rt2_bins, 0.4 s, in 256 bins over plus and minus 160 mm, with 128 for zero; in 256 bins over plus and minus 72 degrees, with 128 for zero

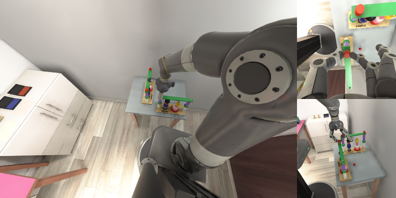R 392 204 251, 1 0 -100, 100 5 1, 16, tips 0 -20 175, 30 95 176, 0 19 178, -30 108 171. Camera 2 177 872, 46 15 -88, 31 -95 0

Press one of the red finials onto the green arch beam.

0 128 128 120 128 128 128 254 128 127 129 128 128 128 128 128 129 128 128 128
